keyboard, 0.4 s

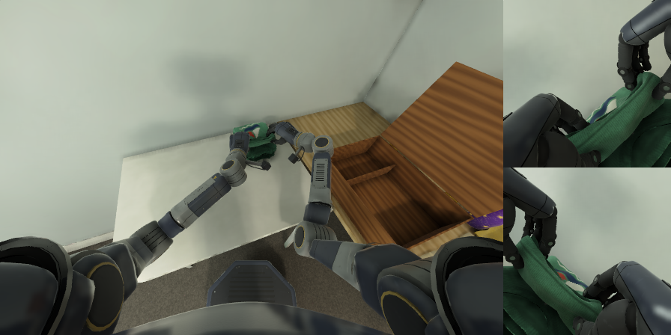R 87 526 538, -41 80 44, -55 -60 58, 11, tips 17 36 123, 21 62 125, 4 62 125, -13 62 122, -28 64 109. L -25 528 504, 5 80 60, -6 60 -80, 8, tips 16 -36 124, 21 -59 126, 4 -59 125, -12 -54 121, -28 -58 110. Base. Head 0 54. Camera 1420, 0 81 59, 100 0 0

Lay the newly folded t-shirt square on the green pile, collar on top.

R> d3 r2 s4 k5 l2 z19 thumb -1 -5 0 index 0 5 0 middle 0 5 0 ring 0 5 0 little 0 5 0 L> r2 s5 k5 l2 z21 thumb -1 8 0 index 0 -7 0 middle 0 -7 0 ring 0 -9 0 little 1 -9 0
